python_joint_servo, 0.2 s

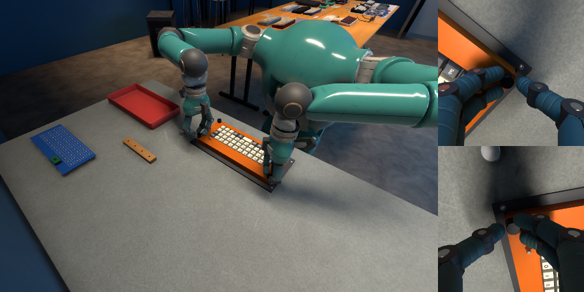R joints 115 62 -67 103 96 -97 -105, 518 -137 46, 0 -1 -100, -99 12 0, 12, tips 0 -15 145, 12 11 145, -12 17 146. L joints 132 65 -91 104 -74 82 102, 515 140 46, 0 0 -100, 80 61 0, 13, tips 0 14 145, 12 -16 146, -12 -15 147. Torso joints 316. Base. Camera 887 257 501, -56 -46 -69, -64 76 1
right.servo_j([2.009, 1.077, -1.165, 1.795, 1.674, -1.686, -1.839])
right.gripper.move(0.012)
right.move_thumb(0.000, -0.015, 0.145)
right.move_index(0.012, 0.011, 0.145)
right.move_middle(-0.012, 0.017, 0.146)
left.servo_j([2.305, 1.139, -1.585, 1.811, -1.299, 1.438, 1.783])
left.gripper.move(0.013)
left.move_thumb(0.000, 0.014, 0.145)
left.move_index(0.012, -0.016, 0.146)
left.move_middle(-0.012, -0.015, 0.147)
torso.move(0.316)
base.move(0.000, 0.000, 0.000)

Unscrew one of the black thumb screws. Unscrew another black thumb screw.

right.servo_j([2.016, 1.080, -1.176, 1.800, 1.675, -1.683, -1.329])
right.gripper.move(0.013)
right.move_thumb(0.000, -0.016, 0.144)
right.move_index(0.012, 0.013, 0.146)
right.move_middle(-0.012, 0.016, 0.146)
left.servo_j([2.270, 1.132, -1.536, 1.807, -1.319, 1.465, 1.296])
left.gripper.move(0.014)
left.move_thumb(0.000, 0.016, 0.145)
left.move_index(0.012, -0.015, 0.146)
